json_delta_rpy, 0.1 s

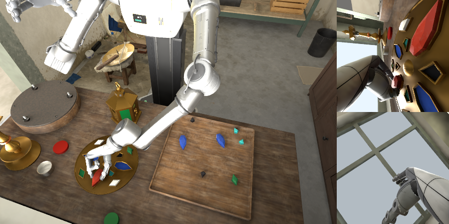R 594 -77 590, 73 67 -13, 67 -69 28, 104, tips 9 -10 133, 25 112 135, 7 113 135, -11 113 131. L 775 -23 22, 70 5 -71, -11 99 -4, 14, tips 15 -29 134, 16 -69 135, 7 -49 68, -11 -46 60. Base. Camera 995 356 806, -60 -19 -77, -28 96 -2

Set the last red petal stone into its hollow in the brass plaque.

{"left": {"position": {"x": -0.1, "y": -0.1, "z": -0.9}, "grip": 0.00}}
